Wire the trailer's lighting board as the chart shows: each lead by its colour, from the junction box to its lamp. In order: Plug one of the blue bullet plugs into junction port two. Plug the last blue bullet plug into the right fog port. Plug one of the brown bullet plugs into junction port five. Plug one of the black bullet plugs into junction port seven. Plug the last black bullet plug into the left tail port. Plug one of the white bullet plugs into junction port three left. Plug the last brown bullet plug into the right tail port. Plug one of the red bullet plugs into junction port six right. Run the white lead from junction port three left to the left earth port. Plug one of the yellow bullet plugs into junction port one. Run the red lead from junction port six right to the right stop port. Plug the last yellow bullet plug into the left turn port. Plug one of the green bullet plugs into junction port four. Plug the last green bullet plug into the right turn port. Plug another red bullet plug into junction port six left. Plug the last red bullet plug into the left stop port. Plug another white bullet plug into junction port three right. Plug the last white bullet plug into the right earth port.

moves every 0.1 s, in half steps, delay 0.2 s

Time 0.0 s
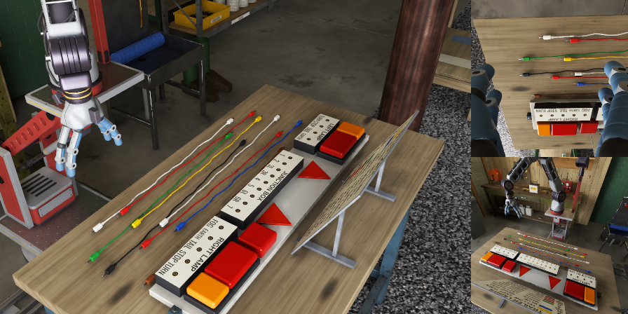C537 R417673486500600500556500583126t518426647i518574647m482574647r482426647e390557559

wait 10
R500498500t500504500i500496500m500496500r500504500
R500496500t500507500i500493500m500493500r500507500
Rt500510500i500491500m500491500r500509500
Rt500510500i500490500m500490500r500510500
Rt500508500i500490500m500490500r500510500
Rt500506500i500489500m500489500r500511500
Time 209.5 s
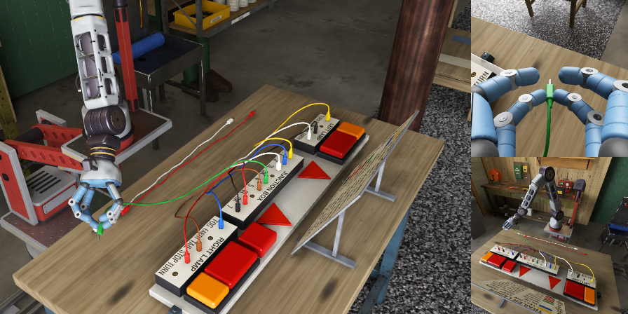C537 R424703458504564424400509503020t518482631i518518631m482511644r482489644e404593567

R567472465523438514500
R565474467523436514500
R565482469521438519500
R564486471521440521500
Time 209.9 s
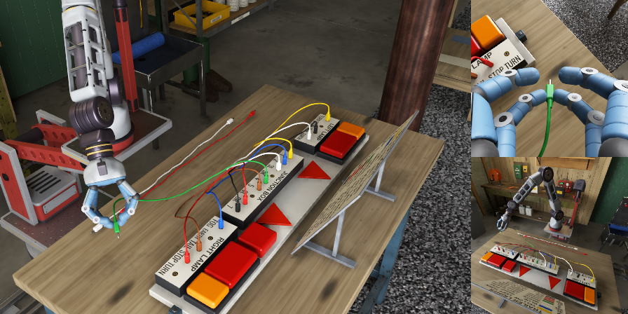C537 R437697451525578443408502462020t518482631i518518631m482511644r482489644e403594563

R565490472520442526500
R562492472518444530500
R565496475520446534500
R565498475518448538500
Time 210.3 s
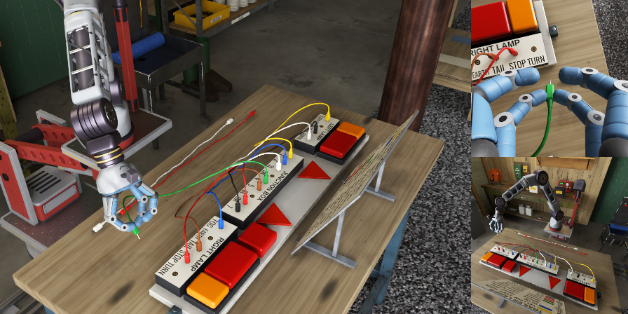C537 R450694446531589467432497427020t518482631i518518631m482511644r482489644e408601550

R567504474518450541500
R567510474517454543500
R562526475517460545500
R555538479517466548500
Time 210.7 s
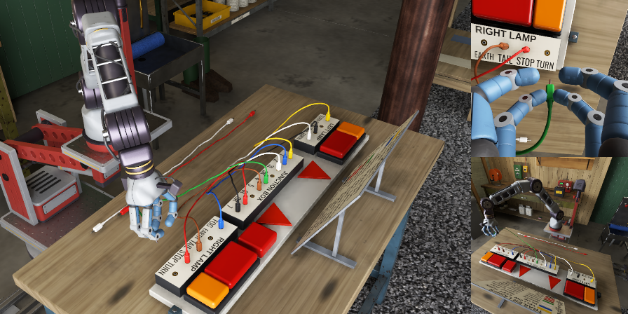C537 R463693442514598488465494407020t518482631i518518631m482511644r482489644e420614535

R541552485514476543500
R526560492512484533500
R510554496510492518500
R504546499507498510500
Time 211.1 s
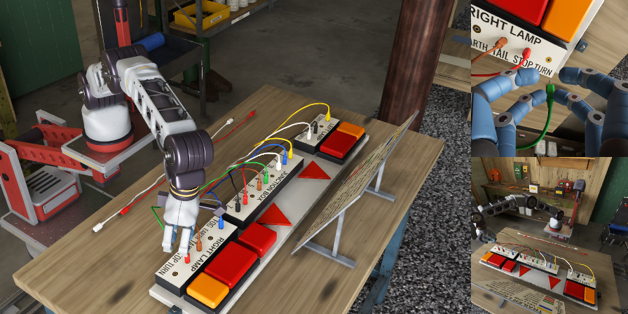C537 R473701438484599500490498401020t518482631i518518631m482511644r482489644e438639521

R500522500
R500510500
hold
R499500499
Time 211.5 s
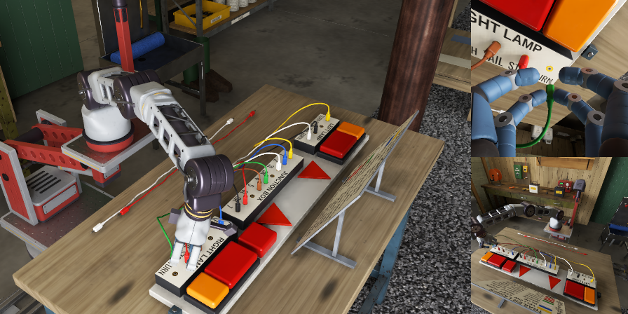C537 R474710438474597504493502400020t518482631i518518631m482511644r482489644e443651517

hold
hold
R501514501500500503500
R501526504499500504500
